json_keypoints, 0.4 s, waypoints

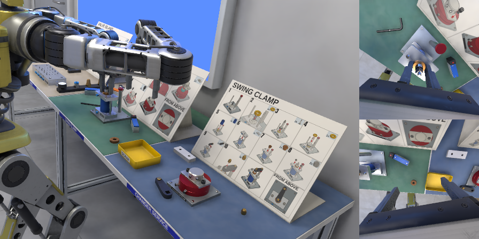R 341 -261 197, 0 0 -100, 0 -100 0, 108. L 405 -30 117, 0 0 -100, 19 -98 0, 31. Base. Camera -507 -931 567, 79 47 -40, 55 -83 12
{"right": {"points": [340.3, -261.0, 316.7, 341.0, -197.0, 196.7, 340.7, -324.8, 196.6]}, "left": {"points": [404.8, -30.0, 236.5, 410.0, -55.1, 116.6, 400.2, -5.4, 116.5]}, "base": [0.0, 0.0, 0.000]}

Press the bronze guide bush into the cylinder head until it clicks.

{"right": {"points": [340.2, -260.9, 316.6, 340.9, -197.0, 196.6, 340.6, -324.8, 196.6]}, "left": {"points": [405.1, -30.0, 233.9, 407.1, -40.0, 113.9, 403.3, -20.4, 113.9]}, "base": [0.1, 0.0, 0.000]}
